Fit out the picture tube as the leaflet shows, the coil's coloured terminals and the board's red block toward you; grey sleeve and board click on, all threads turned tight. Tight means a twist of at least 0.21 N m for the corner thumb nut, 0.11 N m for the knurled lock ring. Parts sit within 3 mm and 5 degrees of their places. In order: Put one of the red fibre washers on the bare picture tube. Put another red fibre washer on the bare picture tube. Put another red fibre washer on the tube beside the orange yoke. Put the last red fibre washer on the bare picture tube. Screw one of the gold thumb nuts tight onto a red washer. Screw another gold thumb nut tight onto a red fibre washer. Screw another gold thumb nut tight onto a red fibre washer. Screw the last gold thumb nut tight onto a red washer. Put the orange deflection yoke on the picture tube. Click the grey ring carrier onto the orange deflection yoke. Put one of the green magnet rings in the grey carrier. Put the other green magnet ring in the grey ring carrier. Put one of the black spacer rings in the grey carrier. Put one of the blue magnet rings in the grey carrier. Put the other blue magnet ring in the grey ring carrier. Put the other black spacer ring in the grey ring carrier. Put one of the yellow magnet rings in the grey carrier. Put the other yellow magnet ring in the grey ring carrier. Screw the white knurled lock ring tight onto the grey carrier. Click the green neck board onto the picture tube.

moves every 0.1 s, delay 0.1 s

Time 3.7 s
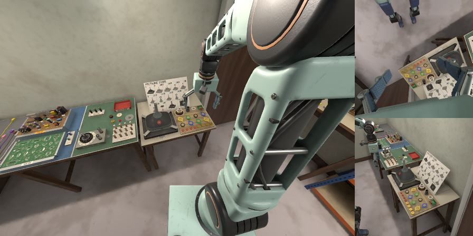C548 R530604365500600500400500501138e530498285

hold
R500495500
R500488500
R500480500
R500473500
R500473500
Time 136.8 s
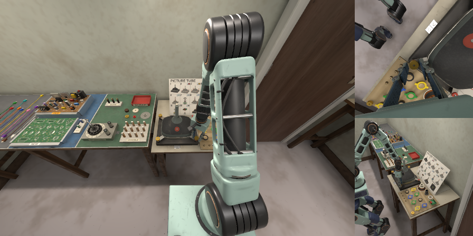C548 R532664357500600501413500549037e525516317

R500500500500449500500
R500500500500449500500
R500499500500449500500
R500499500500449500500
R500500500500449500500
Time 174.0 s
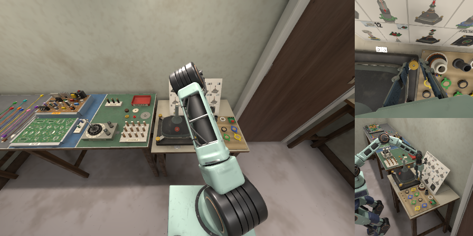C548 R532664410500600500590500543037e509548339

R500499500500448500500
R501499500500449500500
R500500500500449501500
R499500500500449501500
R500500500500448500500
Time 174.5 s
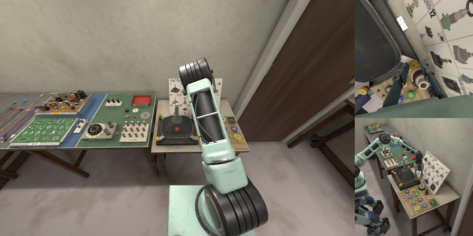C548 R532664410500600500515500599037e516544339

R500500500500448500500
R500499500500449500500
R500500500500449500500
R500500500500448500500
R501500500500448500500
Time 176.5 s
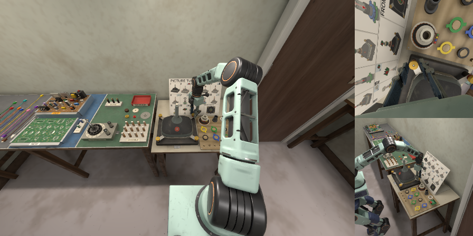C548 R532663410499600500559501419037e551545339

R500500500500452500500
R500500500500470500500
R500501499500489500500
hold
R500500500
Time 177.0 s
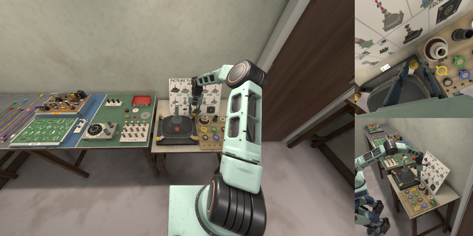C548 R532663410500600500596500473037e556547339

R500499501500501500486
hold
R500500500
hold
R501501499500504500500
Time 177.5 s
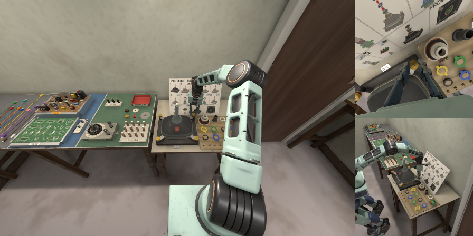C548 R532663410500600500596500473027e556547339

R501501499500522500500
R501501499500541500500
R500501499500550500500
R500501499499552500500
R500501499499552500500
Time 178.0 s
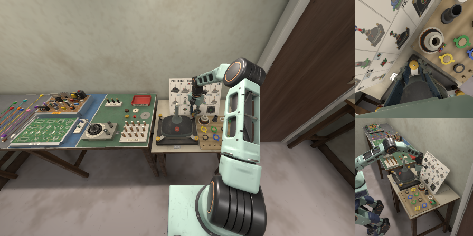C548 R532663410499600501570501429027e552545339

R500501499499552499500
R500501499499552499500
R500501500500552499500
R500501500500552500500
R500501500499552500500
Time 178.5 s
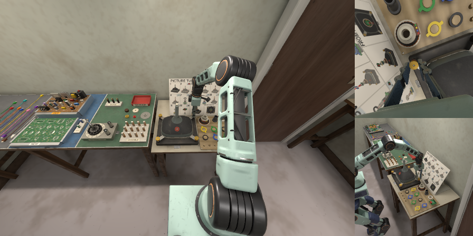C548 R532663410499600501480500402027e543542339

R500501500499551500500
R500501500500551499500
R500501500500551499500
R500501500500551500500
R500501500500552500500
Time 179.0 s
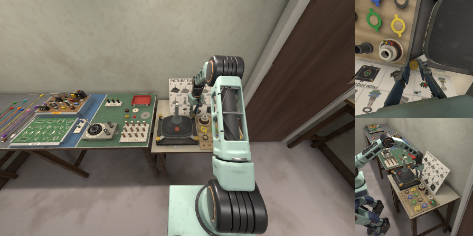C548 R532663410499600501407500463027e535541339

R500501500499551500500
R501501500499552500500
R501501500500552499500
R501501500500551499500
R501501500500552499500
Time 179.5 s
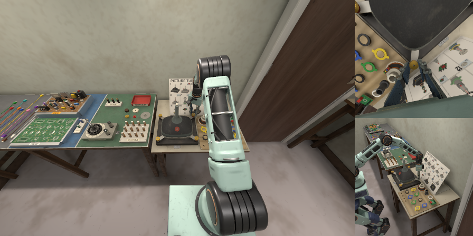C548 R532664410499600500417499556027e526542339

R501501500500552499500
R501501500500552499500
R501501500499551499500
R501501500499551499500
R501501500500552499500
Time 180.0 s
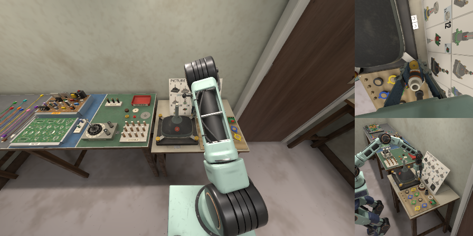C548 R532664410500600500501500600027e518544339

R501501500500552499500
R501501500500551500500
R501501500500552499500
R501501500500552499500
R501501500500552499500
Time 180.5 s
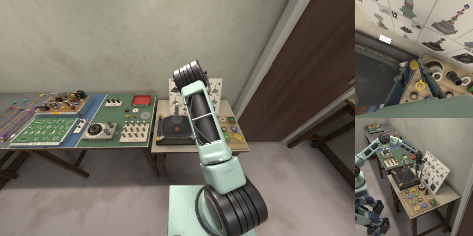C548 R532664410499600500584500554027e510547339

R501501500500552499500
R501501500500548499500
R501501500500529499500e490508500
hold
R501501500500501500500
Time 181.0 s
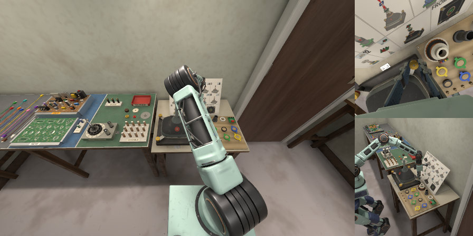C548 R532664410500600500596500473027e503551338

hold
R501501500500500500510
hold
hold
hold
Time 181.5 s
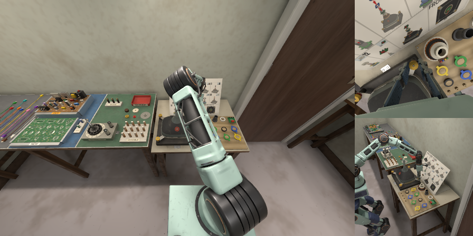C548 R532664410500600500596500472036e503552338

R499500500500496500500
R499500500500478500500
R499500500500458500500
R500500500500450500500
R500500500500449500500
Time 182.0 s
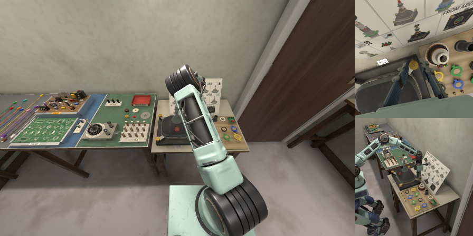C548 R532664410500600500600500505037e505550338

R500499500500448500500
R500500500500449500500
R500500500500449500500
R500500500500449500500
R500500500500448500500
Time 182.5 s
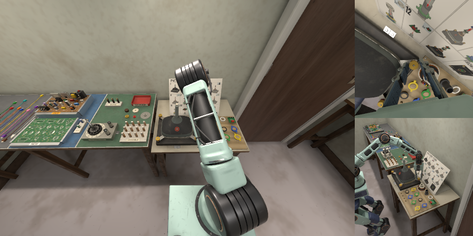C548 R532664410500600500552500585037e513546339

R500500500500448500500
R500500500500448501500
R500500500500448501500
R500499500500449500500
R500500499500448500500
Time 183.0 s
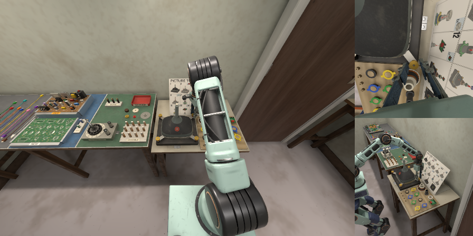C548 R532664410500600501458499591037e521543339

R500500500500449500500
R501500500500449500500
R500500500500449500500
R500500500500449500500
R500500500500449500500
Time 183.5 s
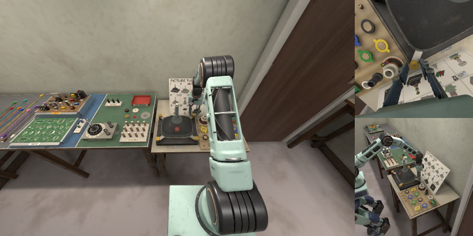C548 R532664410500600501401500515037e530541339

R500500500500449500500e513501501
R500500500500448500500
R500500500500449500500
R500500500499449500500
R500500500499449500500
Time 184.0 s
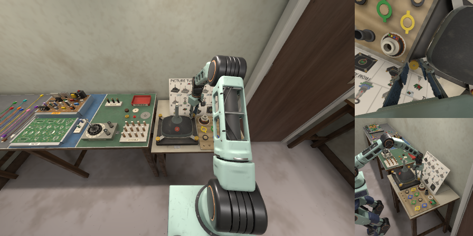C548 R532664410500600501432500426037e538542339

R500500500500449501500
R500500499500448501500
R500500499500448500500
R500500500500448500500
R500500500500448500500
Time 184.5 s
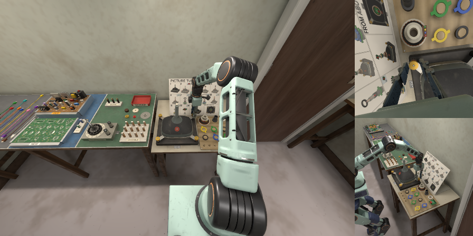C548 R532664410500600500523500403037e547544339

R500501500500449500500
R500501500500449500500
R500500500500452501500
R500500500500470501500
R500500500
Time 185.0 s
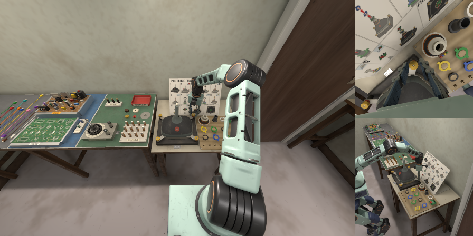C548 R532664410500600500593500463037e555547339

R500500500500499500500
hold
R500500500500500500486
hold
hold
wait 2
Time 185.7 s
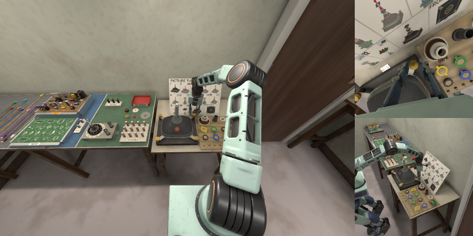C548 R532664410500600500596500472037e556547339

hold
R501500500500504500500
R501500500500522500500
R501500500500541500500
R501500500500549499500
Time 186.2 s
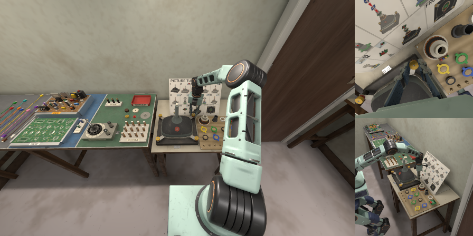C548 R532664410499600500591501459027e555547339

R501500500500550499500
R501500500500551499500
R501500500499551500500
R501500500499551500500
R501500500500551499500
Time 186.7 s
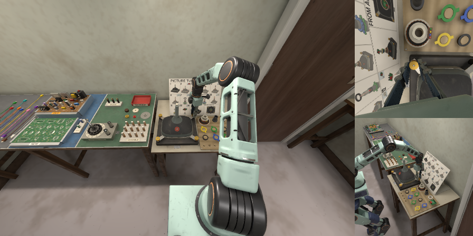C548 R532664410499600500519500402027e547544339

R500500500500550499500
R501500500499550499500
R501500500499551499500
R501500500500552499500
R501500500500551499500
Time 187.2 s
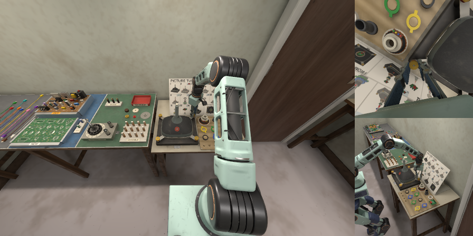C548 R532664410499600500430499429027e538542339

R501500500500551500500
R501500500500551500500
R501500500500552499500
R500500500500551499500
R501500500500551499500
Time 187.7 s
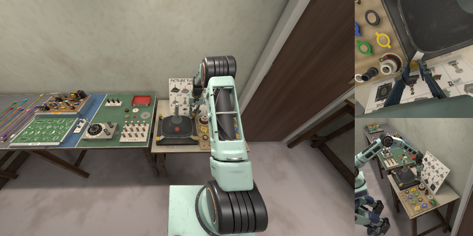C548 R532664410499600501402499518027e530542339

R501500500500551499500
R501500500500551499500
R501500500500552500500
R501500500500551500500
R501500500499550499500
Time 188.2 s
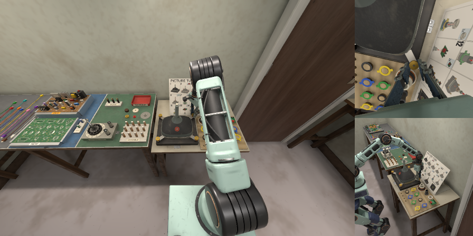C548 R532664410499600501460499592027e521543339

R501500500499552499500
R501500500500551499500
R501500500500551499500
R501500500500551499500
R501500500500551499500
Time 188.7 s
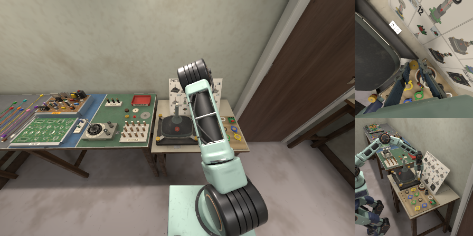C548 R532664410499600500553500585027e513546339

R501500500500552499500
R501500500500551499500
R501500500500551499500
R501500500500548499500
R501500500500530499500
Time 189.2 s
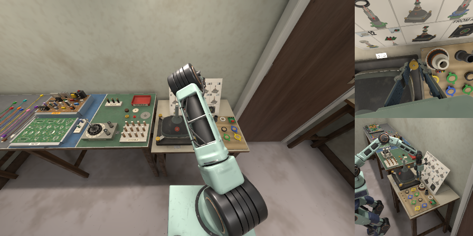C548 R532664410499600500600501505027e506550339

hold
hold
R501500500500500500500
hold
R501500500500499500510
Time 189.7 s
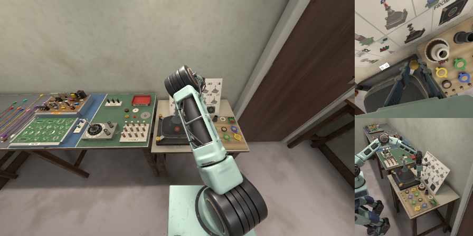C548 R532664410500600500598500478027e504551338

hold
hold
hold
R499501499500496500500
R499501500500477500500
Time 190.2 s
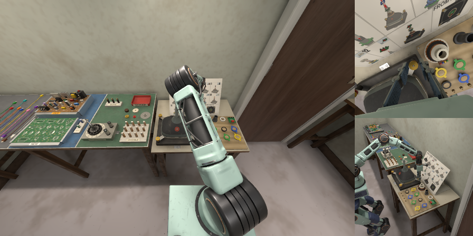C548 R532664410500600500598500479037e504551339

R500500500500457500500e506496501
R500500500500448500500
R499500500500447500500
R500500500500446500500
R501500500500446500500
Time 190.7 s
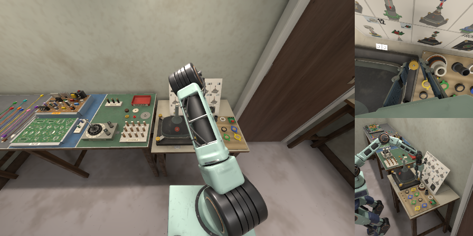C548 R532665410500600500586500551037e508549339

R500500500500446500500
R500499500500447500500
R500500500500447500500
R500500500500446501500
R500500500500447501500
